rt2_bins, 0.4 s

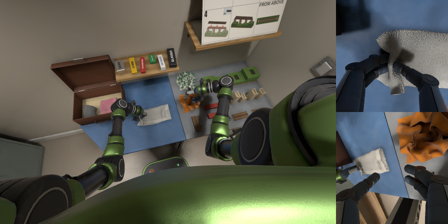R 488 -258 162, 13 48 -87, -22 -84 -50, 46, tips 0 -32 145, 12 31 147, -12 31 147. L 496 90 18, 1 -3 -100, 0 -100 3, 5, tips 0 9 141, 12 -12 144, -12 -13 145. Base. Camera 91 -15 939, 40 -10 -91, -24 -97 0

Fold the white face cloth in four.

0 128 128 128 128 128 128 160 128 128 128 128 128 128 128 128 128 128 118 155 136 121 128 255 128 127 128 128 128 128 128 128 128 128 128 128
